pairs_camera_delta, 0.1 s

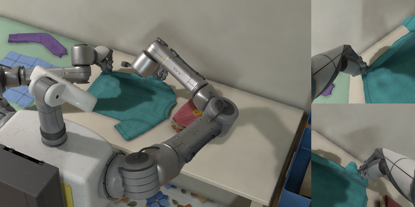R 8 -109 2025, 7 56 83, 43 -77 48, 0, tips 18 46 134, 26 54 136, 7 55 136, -11 51 132. L -196 -142 2126, 8 56 82, -42 77 -48, 0, tips 17 -45 135, 26 -54 136, 10 -58 138, -11 -52 132. Base. Camera 2219, 2 -72 -69

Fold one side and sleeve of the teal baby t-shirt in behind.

R: position x=-4 y=+7 z=-3 rotation rx=+1.7 ry=+0.8 rz=-0.8 thumb thumb_x=+5 thumb_y=+36 thumb_z=-20 index index_x=-7 index_y=-21 index_z=-11 middle middle_x=-1 middle_y=-13 middle_z=-7 ring ring_x=+0 ring_y=+0 ring_z=+0 | L: position x=-1 y=+1 z=-1 rotation rx=+1.7 ry=+0.3 rz=-0.3 thumb thumb_x=+6 thumb_y=-40 thumb_z=-21 index index_x=-7 index_y=+22 index_z=-11 middle middle_x=-4 middle_y=+16 middle_z=-8 ring ring_x=+0 ring_y=+0 ring_z=+0 | base forward=+0 left=+0 turn_left=+0.0
